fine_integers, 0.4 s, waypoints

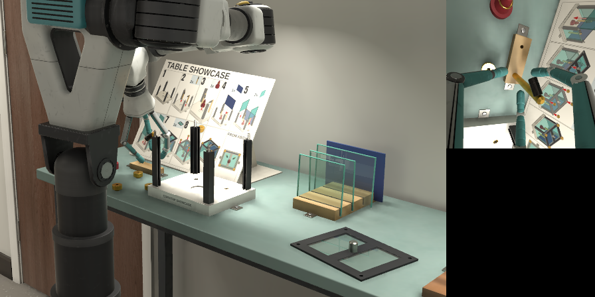R 491 218 57, 38 6 -92, 86 -40 33, 45, tips 0 -32 200, 24 14 199, -24 14 199. Base. Camera -995 -997 637, 80 53 -28, 56 -83 1
49138,21792,5668,24345,16222,5385,4527,0,-3201,19964,2411,1357,19934,-2378,1369,19940,0,0,0

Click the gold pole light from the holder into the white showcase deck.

49464,21482,6020,30915,5645,934,4343,0,-2801,19964,2398,1339,19940,-2401,1390,19946,11,2,-1
